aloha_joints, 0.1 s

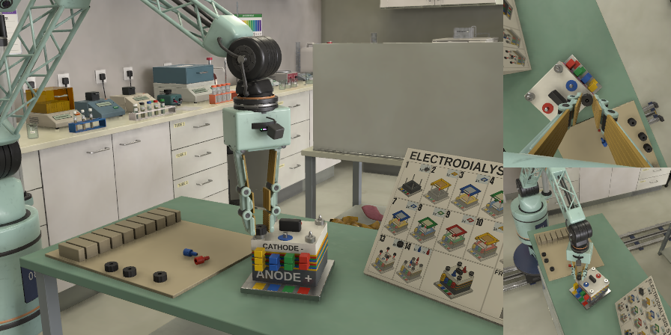R joints 20 38 86 0 57 39, 830 -290 994, 0 0 -100, -86 -51 0, 28. Torso joints 36. Base. Camera 1005 -1465 1397, -15 96 -23, 99 15 -3
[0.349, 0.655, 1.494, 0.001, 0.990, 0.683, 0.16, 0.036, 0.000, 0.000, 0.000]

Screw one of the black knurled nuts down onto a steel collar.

[0.349, 0.657, 1.490, 0.000, 0.996, 0.684, 0.12, 0.036, 0.000, 0.000, 0.000]
